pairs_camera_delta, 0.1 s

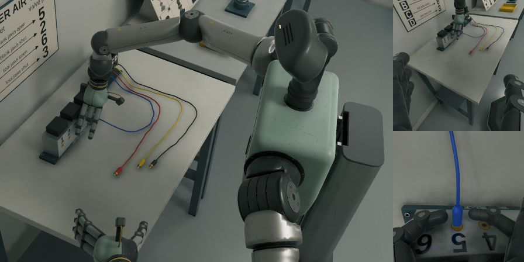R -352 -41 1808, -21 74 64, -22 60 -77, 25, tips 0 -23 128, 23 93 137, 0 20 130, -23 92 138. L -194 213 1192, -24 -40 88, 94 11 31, 126, tips 0 76 145, 23 -74 147, 0 -74 147, -23 -74 147. Base. Camera 1333, 12 -70 -70

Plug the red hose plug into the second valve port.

R: position x=+0 y=+0 z=+0 grip=-1 thumb thumb_x=+0 thumb_y=+0 thumb_z=+1 index index_x=+0 index_y=+3 index_z=-3 middle middle_x=+0 middle_y=+0 middle_z=+0 ring ring_x=+0 ring_y=+10 ring_z=-8 | L: position x=+0 y=+0 z=+0 rotation rx=+0.0 ry=+0.0 rz=+0.0 | base forward=+0 left=+0 turn_left=+0.0
